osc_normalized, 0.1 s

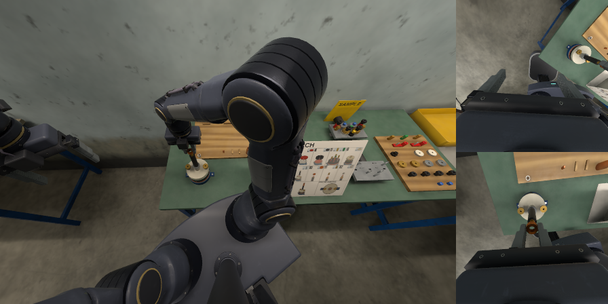R 377 -73 253, 0 0 -100, -50 -87 0, 24. L 384 226 409, 0 0 -100, 0 -100 0, 110. Base. Head -32 59. Camera 30 -35 765, 44 -27 -86, -52 -85 0

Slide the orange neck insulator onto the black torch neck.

[0.000, 0.000, -0.006, 0.000, 0.000, 0.000, 0.74, 0.000, 0.000, 0.000, 0.000, 0.000, 0.000, -1.00, 0.000, 0.000, 0.000, 0.000, 0.000]
